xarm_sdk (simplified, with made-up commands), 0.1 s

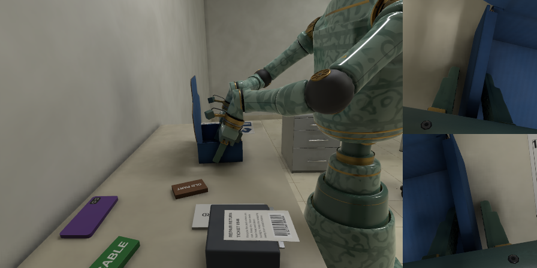R 528 -112 23, 43 -1 -90, -2 -100 1, 28. L 539 118 22, 44 -1 -90, -3 -100 0, 28. Base. Camera 549 874 349, 5 -95 -30, -100 -2 -7
right.set_servo_cartesian([527.8, -111.6, 23.0, 179.6, -25.7, -1.0])
right.set_gripper_position(217)
left.set_servo_cartesian([538.5, 117.9, 22.5, -179.7, -26.1, -1.8])
left.set_gripper_position(215)
base.move(0.0, 0.0, 0.0)

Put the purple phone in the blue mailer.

right.set_servo_cartesian([517.1, -111.8, 63.0, 180.0, -19.3, -0.7])
left.set_servo_cartesian([525.8, 118.1, 63.5, -179.6, -19.2, -1.3])
